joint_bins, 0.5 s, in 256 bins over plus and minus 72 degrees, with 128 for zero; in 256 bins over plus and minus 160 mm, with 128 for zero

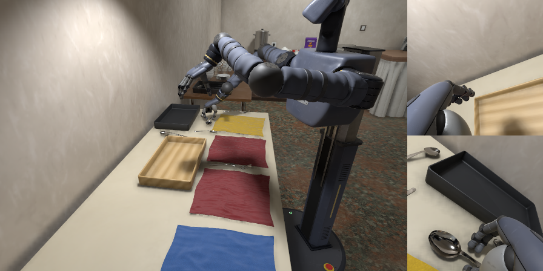R joints 43 99 -85 105 39 -19 71, 387 -554 824, 2 6 -100, 94 -35 0, 26, tips 15 26 124, 24 67 125, 6 67 125, -10 40 66, -21 39 60. L joints 98 6 -78 89 61 -97 78, 547 -72 1130, 0 0 -100, -100 0 0, 96, tips 15 12 123, 21 -106 124, 4 -106 125, -13 -107 122, -28 -104 102. Torso joints 701. Base. Camera 685 865 1409, -16 -88 -44, -98 18 -1

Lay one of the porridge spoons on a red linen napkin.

128 127 127 128 126 128 130 51 128 133 128 128 124 128 128 124 128 128 128 128 128 128 128 128 128 128 128 128 128 128 255 128 128 128 128 128 128 128 128 128 128 128 128 128 128 128 128 128 128 128
